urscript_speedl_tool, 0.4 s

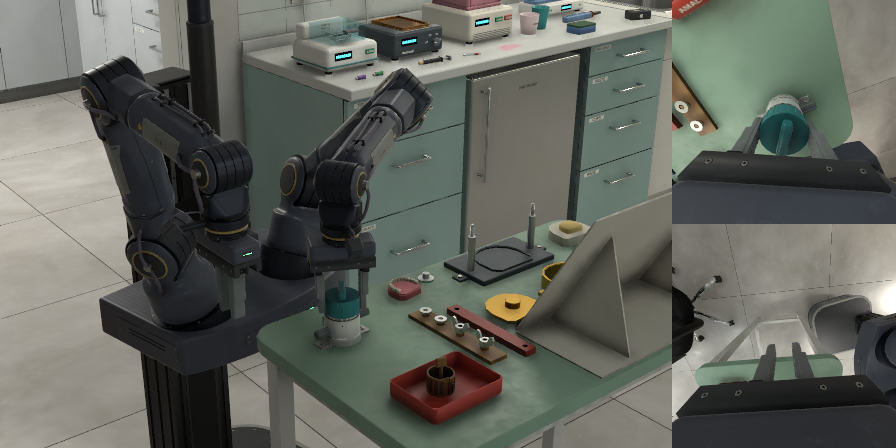R -168 716 1344, 1 100 -1, -59 1 81, 23. L -2 812 1531, 0 100 0, -99 0 -17, 61. Camera 1742, -1 40 92, 100 1 0

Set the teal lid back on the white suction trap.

speedl(in_tool([0.000, 0.000, 0.000, 0.00, 0.00, 0.00]), a=5) # right
rq_move(202) # right
speedl(in_tool([0.000, 0.000, 0.001, 0.00, 0.00, 0.01]), a=5) # left
rq_move(80) # left
